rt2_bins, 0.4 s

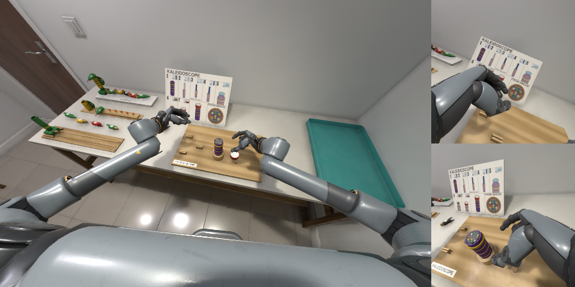R 532 -48 148, 1 71 -71, 98 -14 -12, 40, tips 17 8 124, 27 85 125, 6 44 75, -13 40 66. L 596 185 229, 35 -74 -57, -90 -43 0, 16, tips 17 -31 124, 25 -64 125, 6 -63 124, -13 -40 66. Base. Head 5 54. Camera 123 7 705, 58 5 -81, 9 -100 0

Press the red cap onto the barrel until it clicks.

0 125 105 108 129 126 73 148 128 128 128 128 128 128 128 128 128 128 128 128 128 128 128 128 128 128 213 128 128 128 128 128 128 128 128 128 128 128 128 128 128 128 128 128
